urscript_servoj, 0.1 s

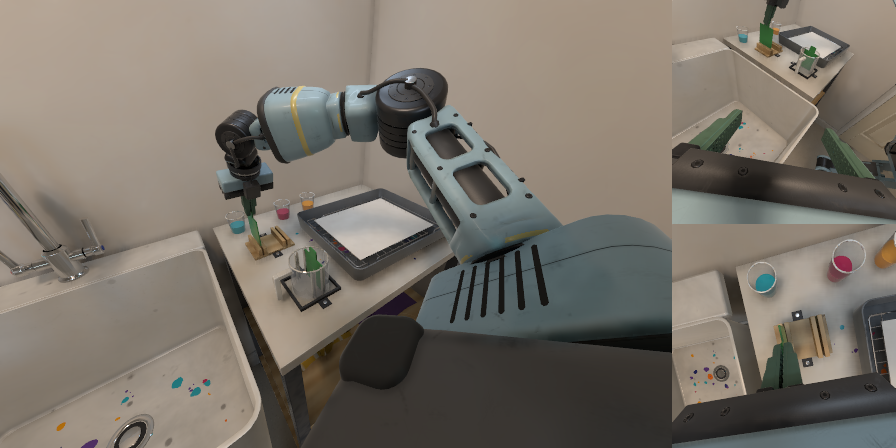R joints -18 139 43 78 -72 66 48, 652 -391 131, 32 -13 -94, -37 -93 0, 2. L joints 76 30 -17 126 -90 86 -11, 448 86 165, 14 -86 -50, -99 -17 1, 110. Torso joints 333. Base. Head -58 32. Camera 186 -76 406, 46 -72 -52, -84 -54 0
servoj([-0.3194, 2.4263, 0.7418, 1.3673, -1.2644, 1.1457, 0.8399]) # right
rq_move(251) # right
servoj([1.3265, 0.5233, -0.3047, 2.1906, -1.5751, 1.5058, -0.1999]) # left
rq_move(0) # left
set_torso([0.333])
set_base([0.000, 0.000, 0.0000])
set_head([-1.0046, 0.5523])

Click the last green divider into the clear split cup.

servoj([-0.2247, 2.3907, 0.7518, 1.4466, -1.2670, 1.2150, 0.8693]) # right
rq_move(254) # right
servoj([1.3319, 0.5228, -0.3047, 2.1929, -1.5743, 1.5074, -0.1945]) # left
set_torso([0.332])
set_head([-1.0025, 0.5534])
